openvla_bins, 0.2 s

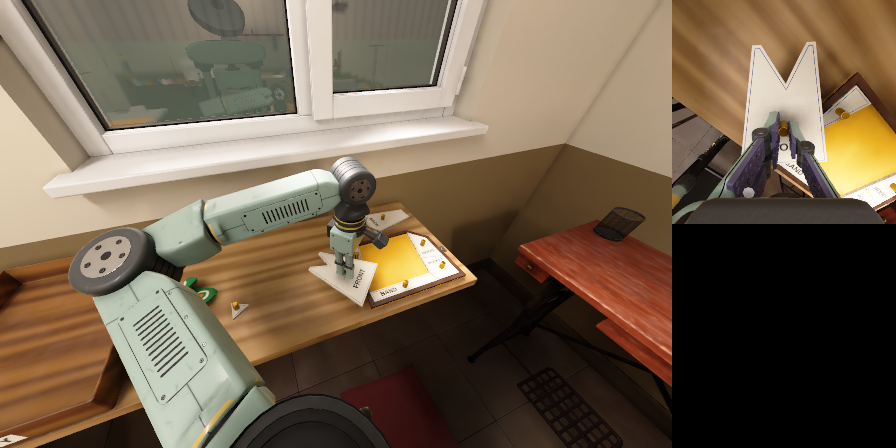R 28 110 563, 0 76 65, 45 -58 68, 11. Base. Head -14 40. Camera 517, 0 -76 -64

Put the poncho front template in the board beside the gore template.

142 123 134 128 150 148 0 128 128 128 128 128
